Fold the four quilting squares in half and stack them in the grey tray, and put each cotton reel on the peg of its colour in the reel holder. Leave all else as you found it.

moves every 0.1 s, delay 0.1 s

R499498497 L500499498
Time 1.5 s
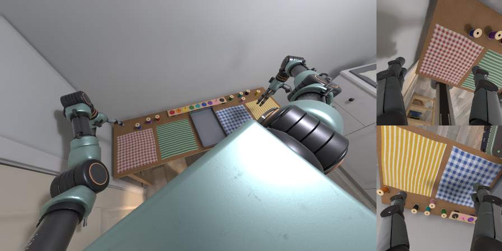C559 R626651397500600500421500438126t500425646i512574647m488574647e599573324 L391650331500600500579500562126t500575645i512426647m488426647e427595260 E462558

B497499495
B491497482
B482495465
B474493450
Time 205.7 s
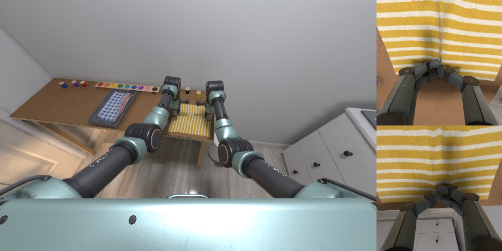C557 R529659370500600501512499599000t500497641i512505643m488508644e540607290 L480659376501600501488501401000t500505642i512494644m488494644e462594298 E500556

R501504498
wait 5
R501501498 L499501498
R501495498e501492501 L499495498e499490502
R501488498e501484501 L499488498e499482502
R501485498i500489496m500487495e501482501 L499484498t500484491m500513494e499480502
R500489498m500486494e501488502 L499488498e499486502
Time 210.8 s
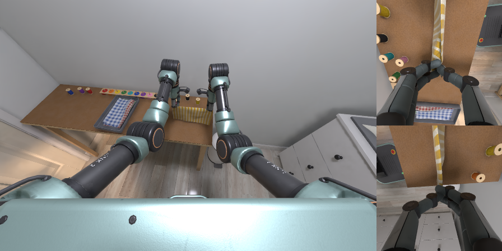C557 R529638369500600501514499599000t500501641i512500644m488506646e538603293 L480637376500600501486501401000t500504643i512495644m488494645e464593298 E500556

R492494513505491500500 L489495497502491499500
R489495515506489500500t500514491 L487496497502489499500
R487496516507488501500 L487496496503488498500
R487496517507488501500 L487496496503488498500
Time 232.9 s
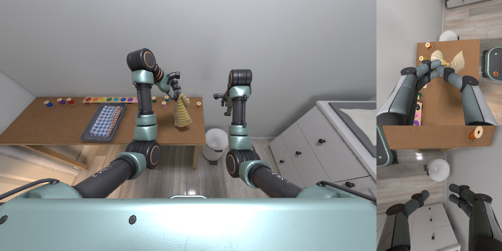C557 R550633365505598521499479598039t500471645i512527646m488527646e548615283 L485609368543585529501532405000t500504642i512496644m488495645e460607288 E500556

L494505499500499503500
L493506499500499503500
L492506499500499504500
L490506500500499505500
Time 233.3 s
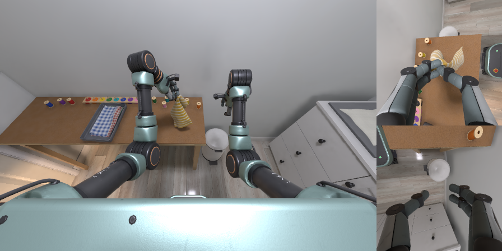C557 R550633365505598521499479598039t500471645i512527646m488527646e548615283 L482611368539587529501531405000t500504642i512496644m488495645e459608287 E500556

L490508500500499505500
L489509499499498506500
L488509499498498507500
L488510499498498507500
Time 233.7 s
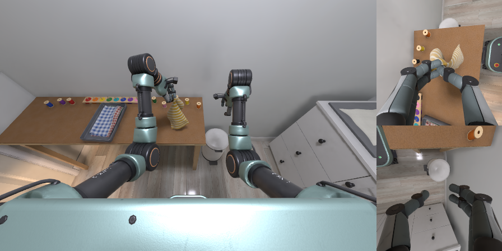C557 R550633365505598521499479598039t500471645i512527646m488527646e548615283 L477615369531590529501531405000t500504642i512496644m488495645e459608286 E500556

L487510500498498508500
L486511500497497509500
L486511500497497509500
L485512499497498510500
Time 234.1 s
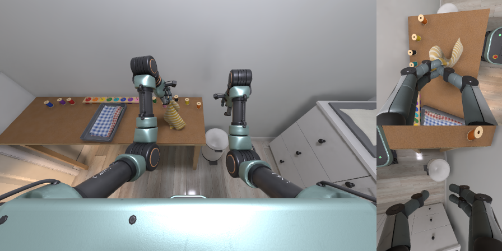C557 R550633365505598521499479598039t500471645i512527646m488527646e548615283 L471620369520594527501527404000t500503642i512496644m488495645e459608286 E500556

L484512499496498510500
L484513500496497509500
L484513500496498508500
L483513500496499506500
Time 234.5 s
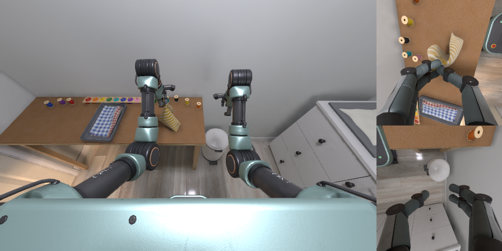C557 R550633365505598521499479598039t500471645i512527646m488527646e548615283 L464626369505598521501521402000t500503642i512496645m488495645e459608287 E500556

L482513500495499504500
L481514500495499503500
L480514500495500502500
L481514500495500502500
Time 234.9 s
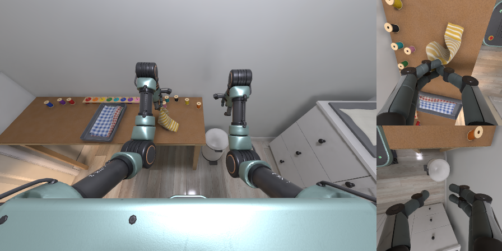C557 R550633365504598521499479598039t500471645i512527646m488527646e548615283 L456633369498599514501514401000t500503642i512496645m488495645e455608288 E500556

L481514500495500502500
L481514500495500502500
L480513500495500502500t500484491
L480514500495500502500
